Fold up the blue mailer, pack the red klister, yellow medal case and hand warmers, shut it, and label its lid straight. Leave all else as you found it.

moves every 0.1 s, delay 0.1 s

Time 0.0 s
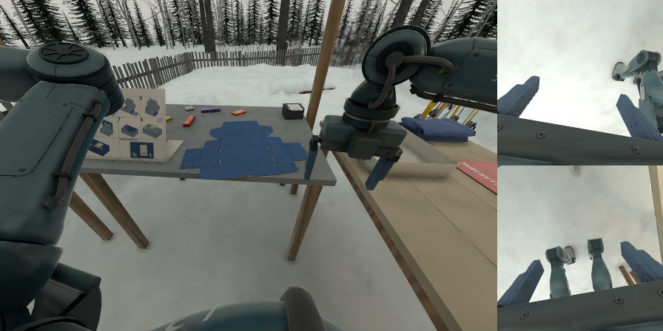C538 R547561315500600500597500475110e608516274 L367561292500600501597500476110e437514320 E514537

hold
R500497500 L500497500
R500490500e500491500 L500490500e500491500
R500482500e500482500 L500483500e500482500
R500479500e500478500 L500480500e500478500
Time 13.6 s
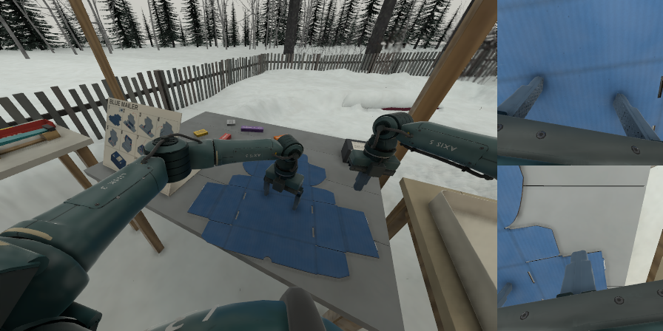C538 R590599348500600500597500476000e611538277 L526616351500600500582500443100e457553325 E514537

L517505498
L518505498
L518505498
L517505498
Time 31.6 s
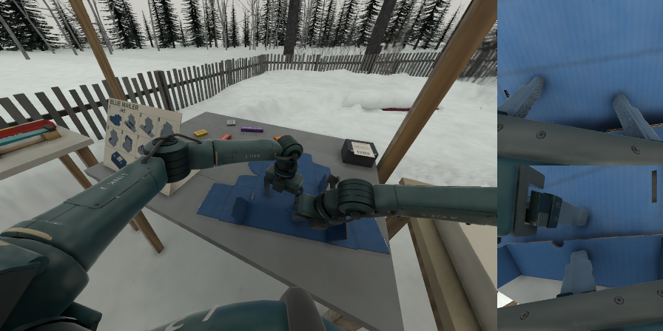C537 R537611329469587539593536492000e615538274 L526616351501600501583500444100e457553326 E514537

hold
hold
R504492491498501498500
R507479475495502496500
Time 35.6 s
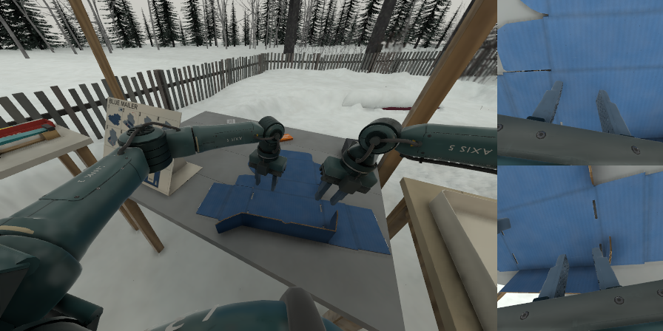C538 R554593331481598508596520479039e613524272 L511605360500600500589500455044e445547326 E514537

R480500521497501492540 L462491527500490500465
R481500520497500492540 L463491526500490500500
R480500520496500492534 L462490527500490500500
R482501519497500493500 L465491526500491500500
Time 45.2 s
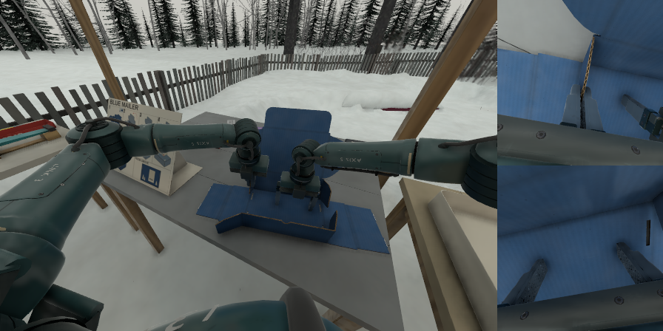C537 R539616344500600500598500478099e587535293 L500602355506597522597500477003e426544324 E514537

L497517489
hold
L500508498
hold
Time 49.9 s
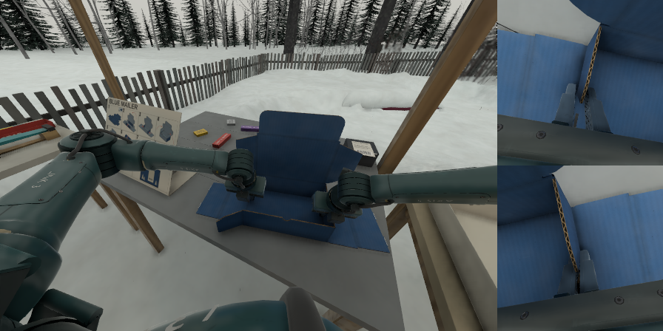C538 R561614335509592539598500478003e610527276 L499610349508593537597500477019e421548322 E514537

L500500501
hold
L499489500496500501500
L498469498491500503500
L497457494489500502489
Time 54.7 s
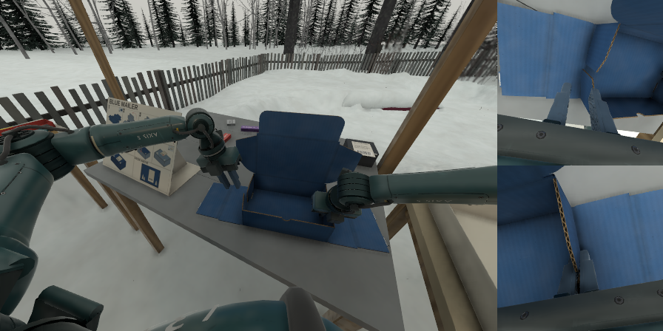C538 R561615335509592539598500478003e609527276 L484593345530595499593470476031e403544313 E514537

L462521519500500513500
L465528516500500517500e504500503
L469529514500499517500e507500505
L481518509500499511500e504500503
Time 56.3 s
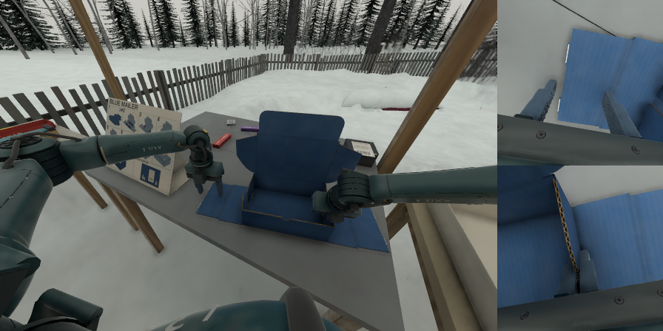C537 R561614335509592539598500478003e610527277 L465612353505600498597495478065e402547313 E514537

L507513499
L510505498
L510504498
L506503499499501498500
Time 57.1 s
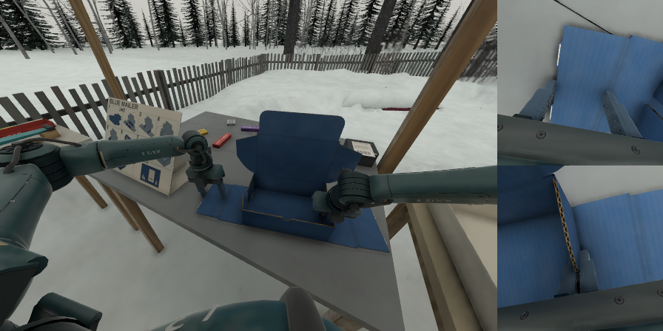C537 R561614335509592539598500478003e610527277 L467613353516599496596483479067e401549312 E514537

L509477498497501486500
L513478497498501491460
R501511501500500500500 L518481497500501499460
L521486496501501506460
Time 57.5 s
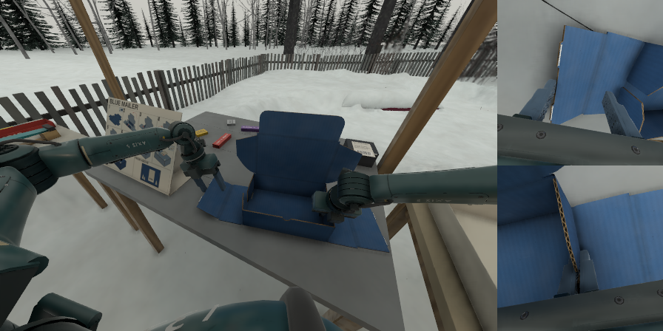C537 R561614335509592539598500478003e610527277 L469604352531595494593469479063e396548308 E514537

L523495495502501511460e523488518
L522505495502501514465e527490519
L519512496503501515500
L514517497503501514500
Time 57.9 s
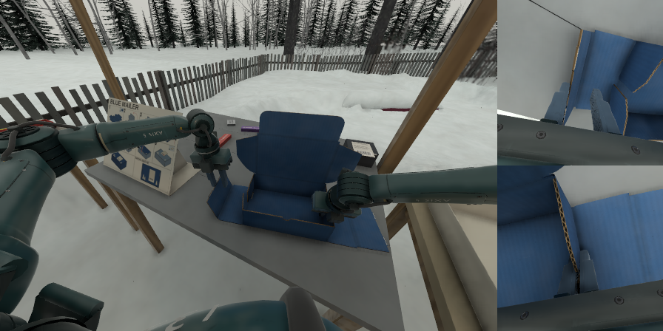C537 R561614336509592539598500478003e610527277 L475598352511599498597489478026e405543315 E514537

L507520498501501508500
L502521500499500502485
hold
hold
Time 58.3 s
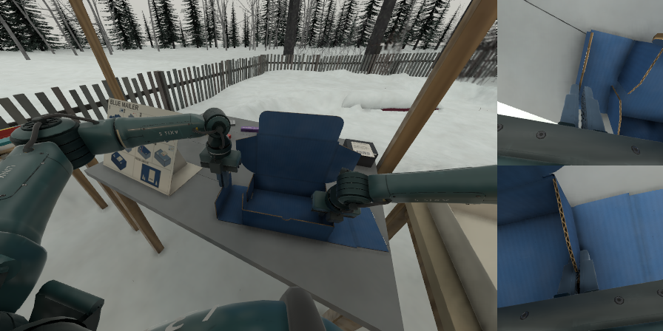C537 R561614336509592539598500478003e609527278 L478597351500600501598500478002e412540319 E514537

L497521501
hold
L496521501499500501500
hold
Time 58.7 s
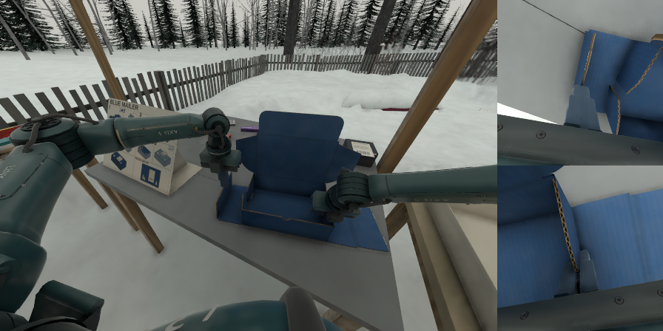C537 R561614336509592539598500478003e609527278 L478597351502600500597499478000e411541319 E514537

hold
L488506502498500499540
L478494505497500495540
L467488509497500490540
L461486511498500487534
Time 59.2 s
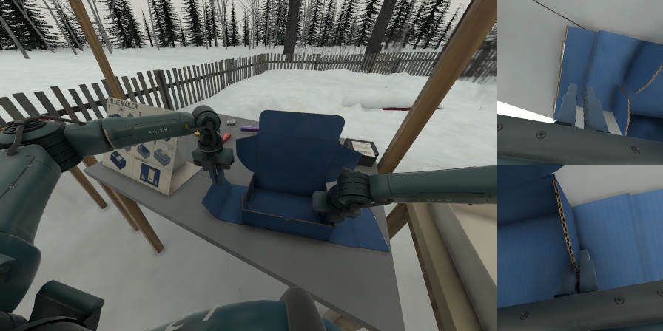C538 R561614335509592539598500478003e610527276 L472595351507600498597493478016e407541316 E514537

L472494508498500491500
hold
hold
L501501501
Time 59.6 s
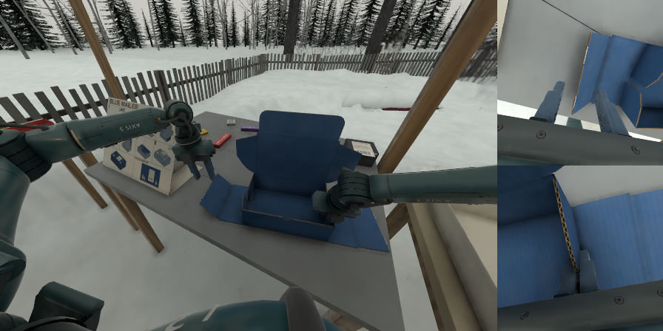C537 R561614335509592539598500478003e610527277 L463593354517598496596482478045e397542309 E514537

L500501501500500500500
hold
L503512501499500498500
L507532501498500494500
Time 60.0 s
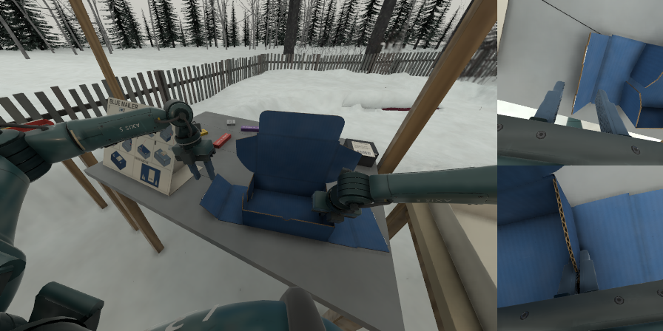C537 R561614335509592539598500478003e610527277 L463593354518598496596482478045e397542309 E514537

L513537499497500491500
L519522497497500490500
L522503497499500494481
L521494497501500502500
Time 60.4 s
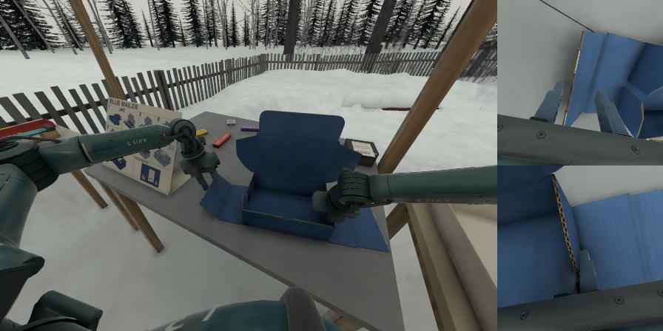C537 R561614335509592539598500478003e610527277 L469603353529595493593470479045e397547309 E514537

L518493497502500509469
L516498497503500514500e522488516
L512503498504500516500
L509505499504500517500
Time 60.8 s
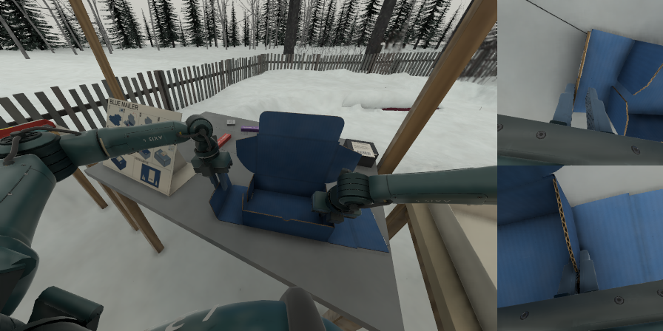C537 R561615335509592539598500478003e610527277 L476602351515599496596484478014e404545314 E514537

L505505500503500513500
hold
L500502501500500502500
hold
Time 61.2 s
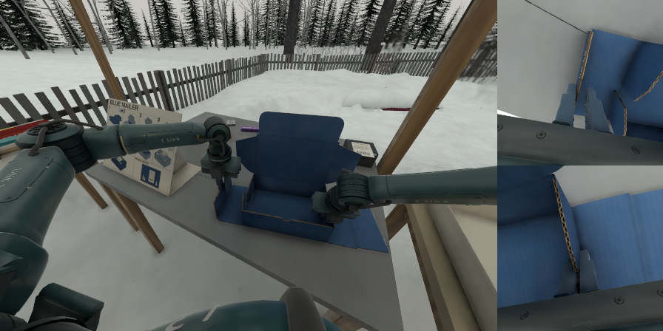C537 R561615335509592539598500478003e609527277 L478603351500600500597500478014e412543318 E514537

L500501501500500500486
hold
hold
hold
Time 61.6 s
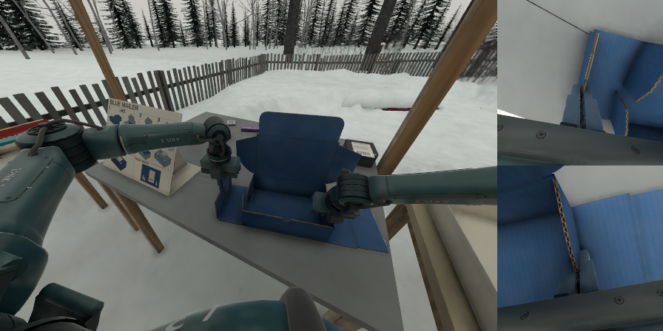C537 R561615335509592539598500478003e610527277 L478603351500600500598500478003e412543318 E514537

hold
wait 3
L504491501
L507480501
L512474500
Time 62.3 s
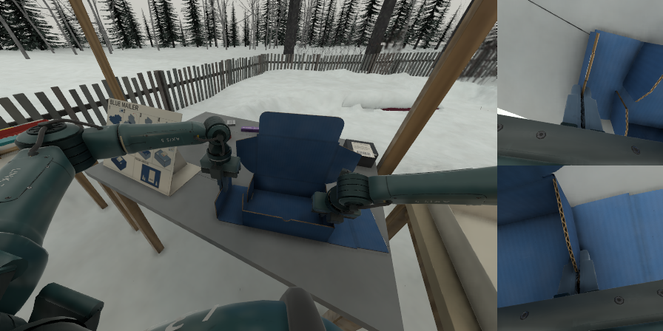C537 R561615335509592539598500478003e610527277 L478602351499600500598501479002e412542319 E514537

L515476499
L519478497
L525479495
L528482494
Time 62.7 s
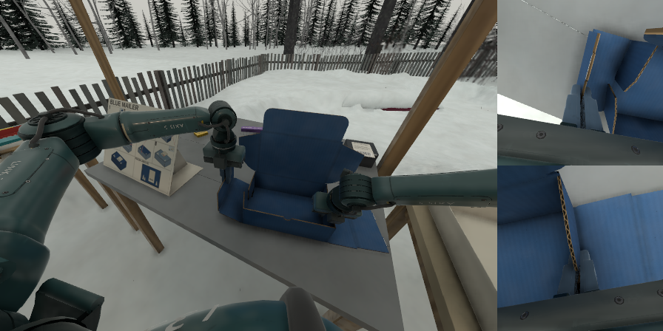C537 R561615335506591541598503479003e611528276 L481592350497600500598503479003e416538320 E514537

L529486494
L529492494
L529497494
L520503496
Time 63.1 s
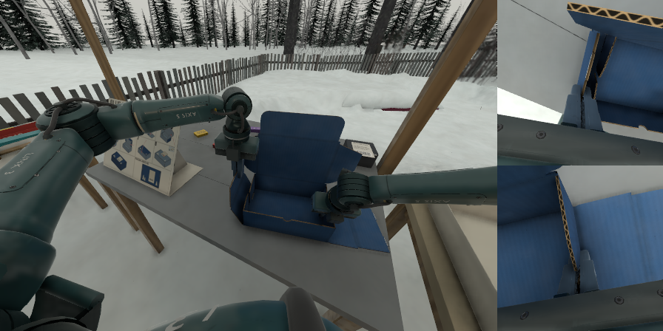C537 R561615335508592539598500478003e610527277 L492584348498600500598502479002e424535323 E514537

L509506498
hold
hold
hold
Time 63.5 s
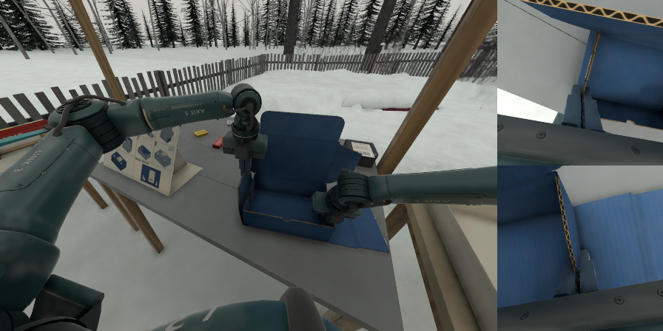C537 R561615335508592539598500478003e610527277 L496583347499600500598501479002e427534324 E514537

L495503502499501499533
L487497504499501498500
L476489508499500495500
L469487510499500493514
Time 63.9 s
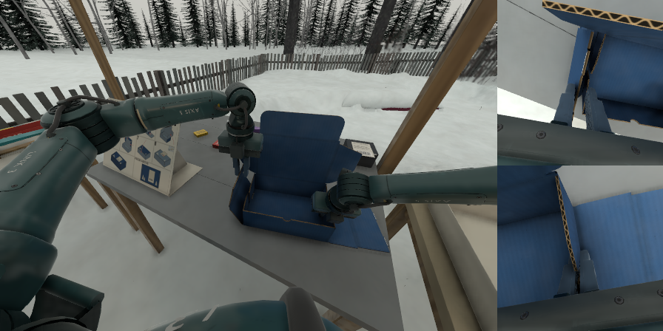C538 R561615335508592539598500478003e610527277 L492582348501600499598499478021e424534323 E514537

L461493512498500491500e458501482
L457501512497501490500
L456511512497500490500
L460522511497500489500
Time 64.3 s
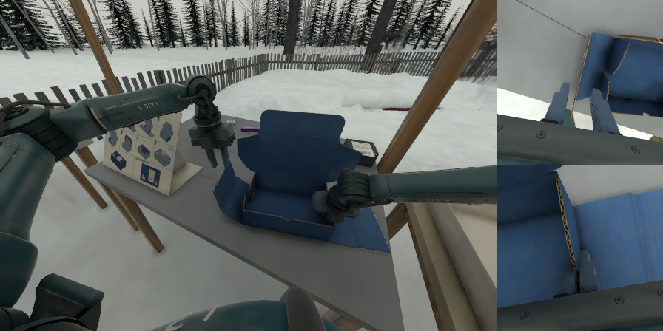C537 R561614335508592539598500478003e610527277 L475579352515599497596485478030e408535316 E514537

L470534508496500487500
L480544506496500485500
L496548502496500484500
L509548499496500483500
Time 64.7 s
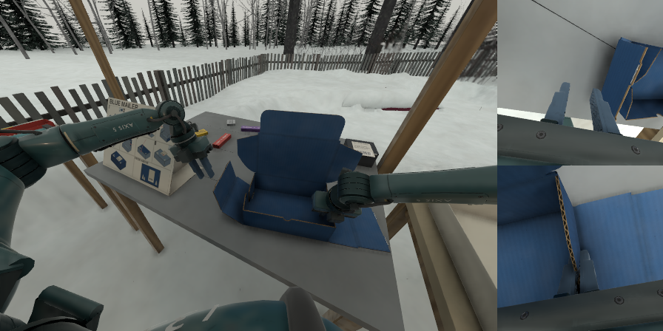C537 R561614335508592539598500478003e610527277 L464594354534594492591465479030e395544307 E514537

L524543496495500483500
L534535493496500483500e506518503
L537518492497500485500
L532501492497500486524
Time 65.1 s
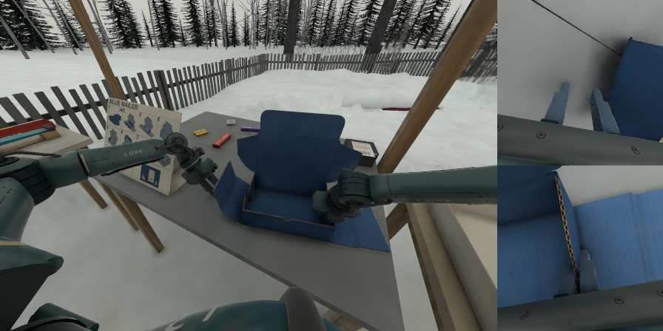C537 R561614335508592539598500478003e610527277 L474610352556582487580442482030e394553305 E514537

L530492493498501484500
L527489494500501483528
L523485496502500485500
L517480497502500488500
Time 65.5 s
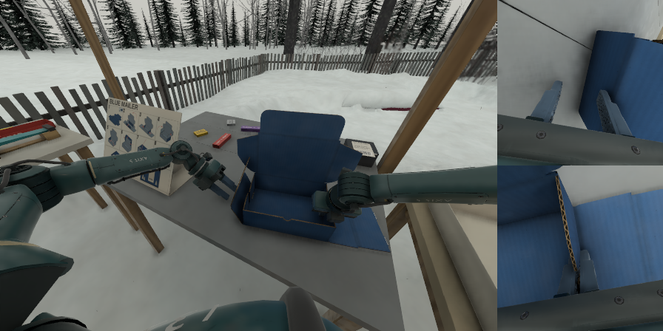C537 R561614335508592539598500478003e610527277 L486607349573567486564426482055e395558305 E514537

L510476498502501493500
L508474499503501496500
L514480498503500499500
L521490496502500501500
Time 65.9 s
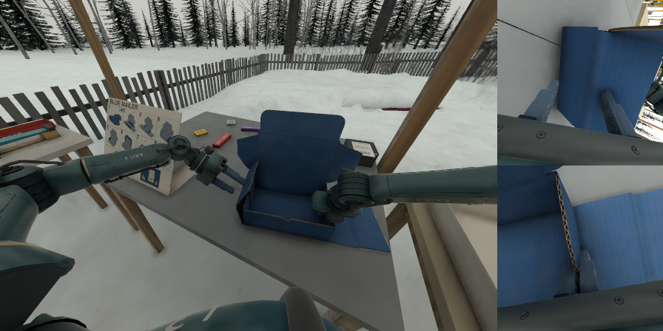C537 R561614335509592539598500478003e610527277 L491596348579560489557421478060e394557304 E514537

L523497495504499506497
L519501497506498511500
L514503498508498514500
L509506499508497516500e512483512
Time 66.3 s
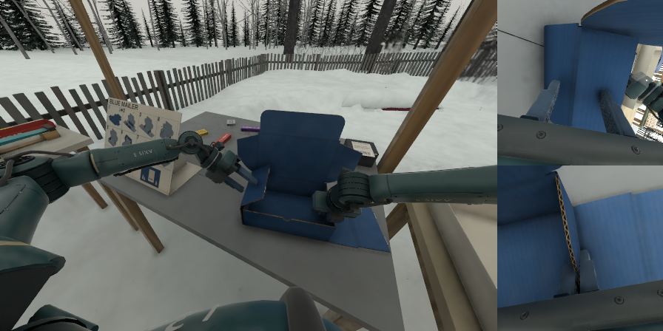C537 R561614335509592539598500478003e610527277 L500595346572569494566429474057e398554308 E514537

L506507499508496517500e513482512
L505508500509496517500e515485512
L503508501509496516500e517486512
L502509501509496516500
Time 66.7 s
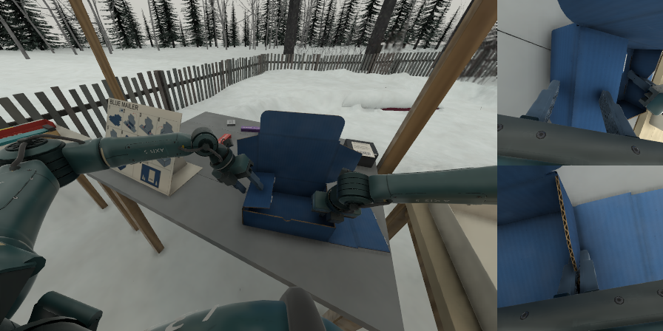C537 R561615335509592539598500478003e610527277 L502598346553584507582451470057e404548314 E514537

L502510501508495516500
L502511501508495516496
L500512501509495516500
L499513501510495515492
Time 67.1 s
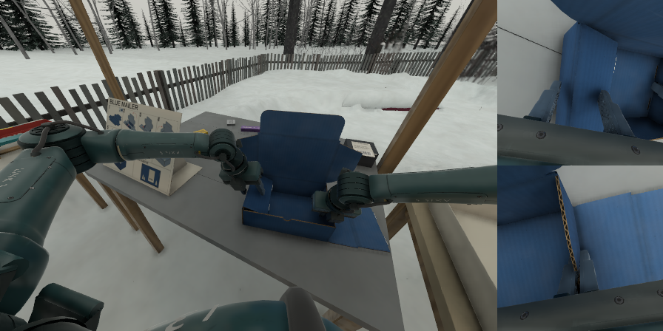C537 R561615335509592539598500478003e610527277 L503601346531592522593475472054e412543319 E514537

L498515502510495514500
L496517502509495512490
L494519503506496509485
L493518503503498505480
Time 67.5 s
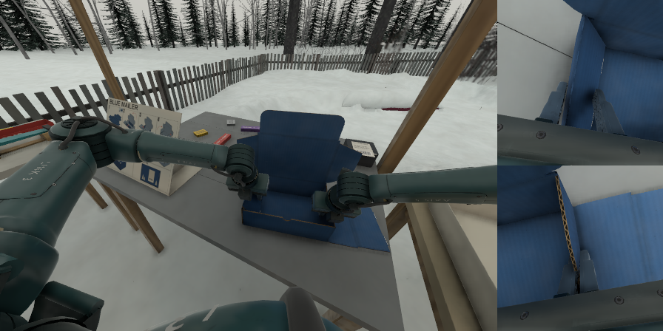C537 R561615335509592539598500478003e609527277 L501606346512592536597497477033e422542323 E514537

L495518502
L497518502499500501489
L498516501
L499513501
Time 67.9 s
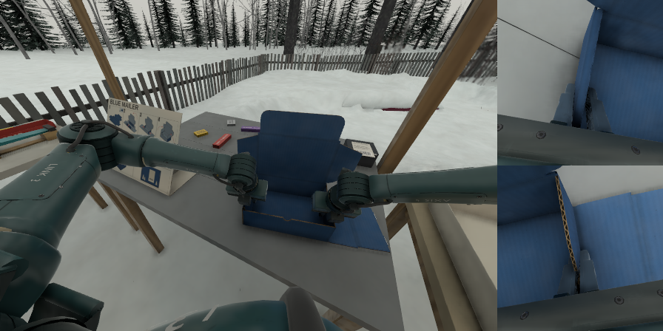C537 R561615335509592539598500478003e610527277 L500611347509592539598500478017e423544323 E514537

hold
L499506501498500500492
L498505501499500500492
L499505501499501500494
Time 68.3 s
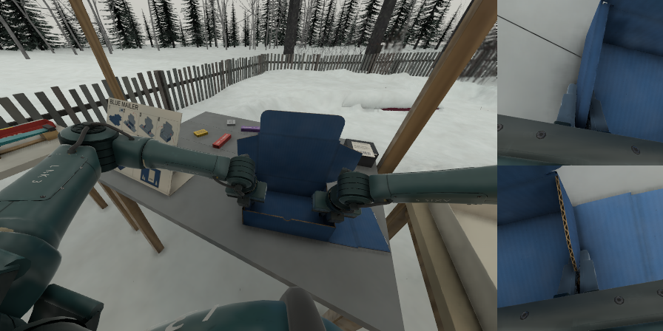C537 R561615335509592539598500478003e610527277 L499612347509592539598500478011e423545323 E514537

L499504501499501500495
L500505501498501500495
L500508500498501500495
L500510500
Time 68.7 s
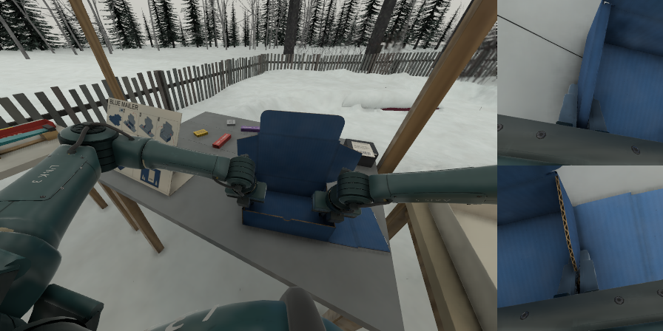C537 R561615335509592539598500478003e609527277 L499612347508592539598501479009e423545323 E514537

L500511500
hold
hold
hold
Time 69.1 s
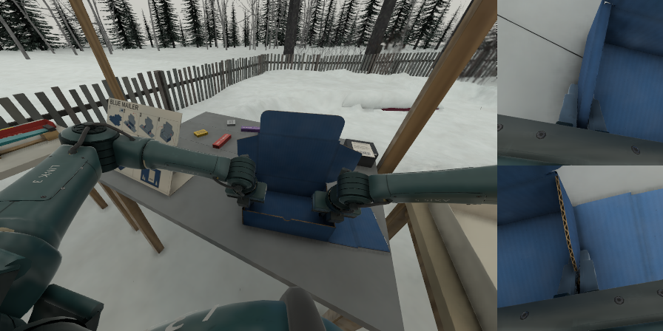C537 R561615336509592539598500478003e609527277 L499612347508592539598501479009e423545323 E514537

hold
hold
R500508499
R500505499500500499527
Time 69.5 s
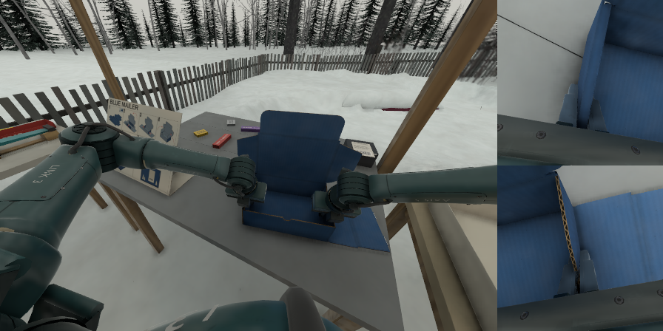C537 R561615336509592539598500478003e609527277 L499612347508592539598501479009e423545323 E514537

hold
R500505499
hold
hold
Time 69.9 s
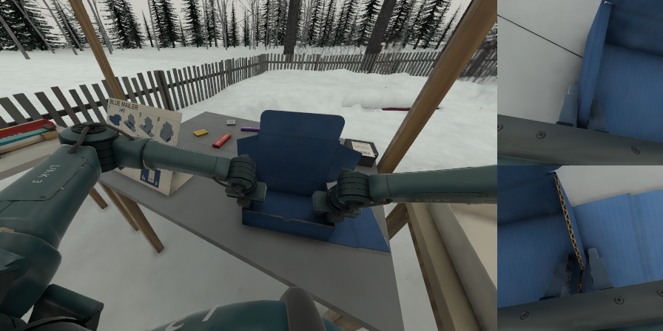C537 R561614335509592539598499478028e609527277 L499612347508592539598501479009e423545323 E514537

hold
R499502498500500500516
R501484492
R505463487498500501532
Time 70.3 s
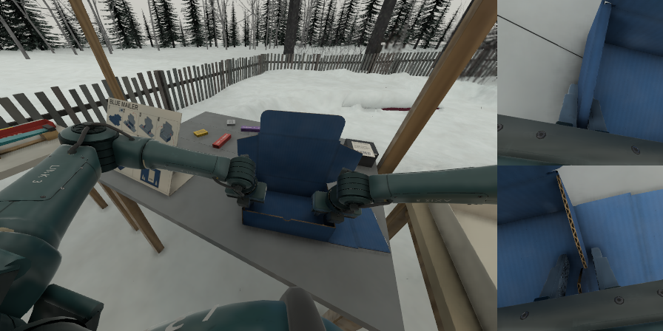C538 R561614334509592538598500478037e609527277 L499612347508592539598501479009e423545323 E514537

R506455489493500502500
R506459493487500502500
R510465496484500503500e501482490
R517471496485500503500
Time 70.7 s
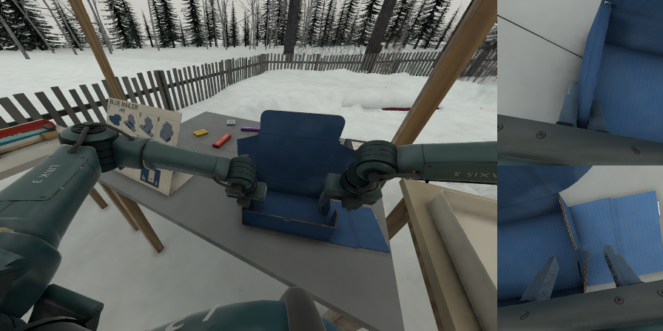C537 R564596330507596527598500478065e613518270 L499612347508592539598501479009e423545323 E514537

R532483496490500503500
R545497496495500502500
R548514495495500503500
R544526494493500504500
